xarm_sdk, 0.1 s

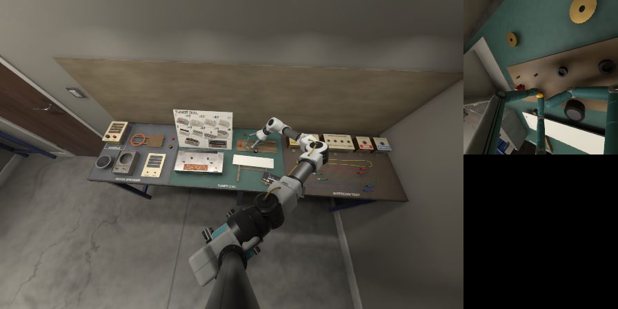R 475 -506 19, 23 51 -83, -96 -1 -28, 14, tips 0 -11 200, 14 8 146, -11 7 200. Base. Head -35 62. Camera 33 -50 1079, 38 -26 -89, -57 -82 0
arm.set_servo_cartesian([475.1, -505.5, 18.8, -161.6, 29.0, -80.1])
arm.set_gripper_position(69)
arm.move_thumb(0.0, -11.2, 199.8)
arm.move_index(13.8, 8.1, 145.8)
arm.move_middle(-11.4, 6.7, 199.9)
base.move(0.0, 0.0, 0.0)
head.move(-34.7, 62.1)

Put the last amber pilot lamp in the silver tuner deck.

arm.set_servo_cartesian([474.5, -505.7, 30.1, -161.5, 28.9, -80.1])
arm.set_gripper_position(0)
arm.move_thumb(0.0, -7.6, 198.8)
arm.move_index(14.3, 8.4, 146.4)
arm.move_middle(-7.3, 2.0, 198.1)
base.move(0.1, 0.0, 0.0)
head.move(-34.6, 62.2)
